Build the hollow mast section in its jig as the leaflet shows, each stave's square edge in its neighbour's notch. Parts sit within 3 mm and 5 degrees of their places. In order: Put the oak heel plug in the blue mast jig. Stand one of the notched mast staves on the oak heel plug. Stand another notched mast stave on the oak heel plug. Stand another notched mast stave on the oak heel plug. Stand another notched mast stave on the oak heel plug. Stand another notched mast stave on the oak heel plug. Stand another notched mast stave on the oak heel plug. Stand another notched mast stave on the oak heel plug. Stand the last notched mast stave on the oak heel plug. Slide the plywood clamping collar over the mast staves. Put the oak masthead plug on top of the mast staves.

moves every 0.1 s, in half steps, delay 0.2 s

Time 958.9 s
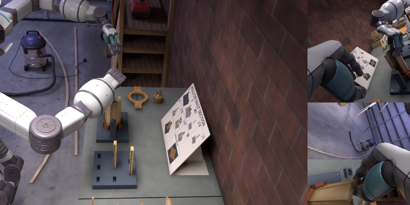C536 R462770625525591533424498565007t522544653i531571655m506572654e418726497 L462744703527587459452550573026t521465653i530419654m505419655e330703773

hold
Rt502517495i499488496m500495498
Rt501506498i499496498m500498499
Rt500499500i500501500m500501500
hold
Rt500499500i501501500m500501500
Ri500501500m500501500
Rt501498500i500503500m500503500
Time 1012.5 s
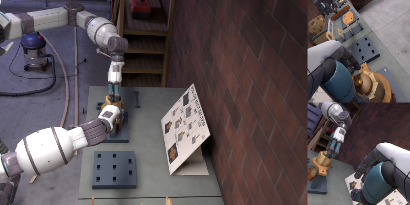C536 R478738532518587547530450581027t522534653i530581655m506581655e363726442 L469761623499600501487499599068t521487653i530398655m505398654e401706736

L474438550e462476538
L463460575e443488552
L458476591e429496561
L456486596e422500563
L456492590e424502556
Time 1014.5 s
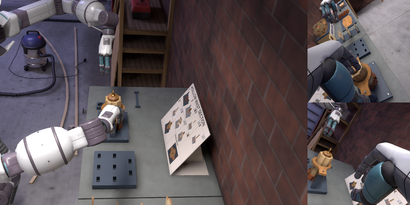C536 R478738532518587547530450581027t522534653i530581655m506581655e363726442 L454742654499600501487499599068t521487653i530398655m505398654e375699757

hold
hold
hold
hold
hold
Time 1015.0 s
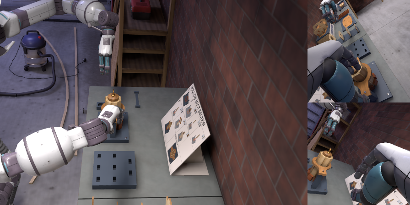C536 R478738532518587547530450581027t522534653i530581655m506581655e363726442 L454742654499600501487499599068t521487653i530398655m505398654e375699757

done
